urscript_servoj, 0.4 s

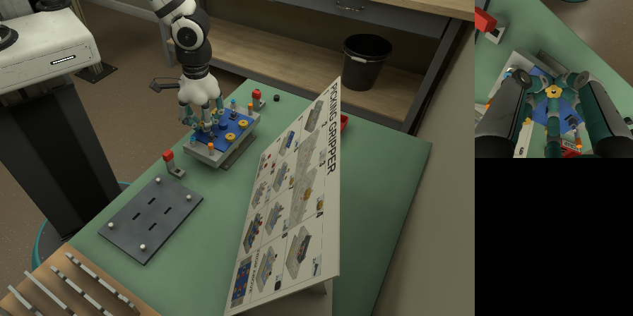R joints -49 35 113 0 32 -47, 379 364 83, 0 0 -100, -10 100 0, 19, tips 0 -17 146, 16 -5 146, 10 14 146, -11 14 146, -17 -6 146. Torso joints 775. Base. Camera 961 76 636, -56 38 -73, 58 82 -2
servoj([-0.8502, 0.6121, 1.9705, -0.0044, 0.5587, -0.8126])
rq_move(225)
set_thumb([0.000, -0.017, 0.146])
set_index([0.016, -0.005, 0.146])
set_middle([0.010, 0.014, 0.146])
set_ring([-0.011, 0.014, 0.146])
set_little([-0.017, -0.006, 0.146])
set_torso([0.775])
set_base([0.000, 0.000, 0.0000])

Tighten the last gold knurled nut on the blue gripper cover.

servoj([-0.8479, 0.6149, 1.9657, 0.0015, 0.5644, 0.0103])
rq_move(249)
set_thumb([0.000, -0.003, 0.138])
set_index([-0.005, 0.002, 0.133])
set_middle([-0.004, -0.002, 0.133])
set_ring([0.002, -0.003, 0.133])
set_little([0.004, -0.001, 0.133])
set_base([0.000, 0.000, -0.0002])
